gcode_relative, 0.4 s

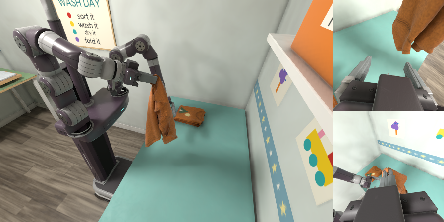R 445 -83 1381, 64 65 -42, 71 -70 0, 2. L 441 110 1029, 47 -67 -57, -82 -58 1, 94. Base. Camera 673 -588 1662, -25 74 -63, 95 32 0

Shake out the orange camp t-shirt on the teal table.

T1 G91 G1 X0.0 Y0.0 Z0.0 A0.0 B0.0 C0.0 S0.0
T2 G91 G1 X-7.9 Y-42.6 Z-3.4 A0.0 B0.0 C0.0 S76.0
